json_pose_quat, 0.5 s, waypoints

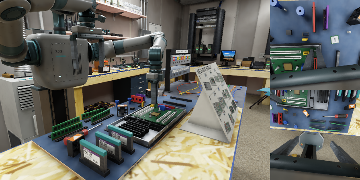R 361 -29 255, 0 0 -100, 0 -100 0, 128. L 540 255 44, 0 0 -100, -18 98 0, 12. Camera 993 -475 325, -61 75 -24, 78 63 0
{"right": {"position": [0.361, -0.029, 0.255], "rotation": [0.001, 1.000, 0.000, -0.001], "gripper": 0.128}, "left": {"position": [0.540, 0.255, 0.044], "rotation": [0.001, -0.090, 0.996, 0.001], "gripper": 0.012}}

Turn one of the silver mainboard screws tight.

{"left": {"position": [0.540, 0.254, 0.044], "rotation": [0.001, -0.652, 0.758, 0.000]}}
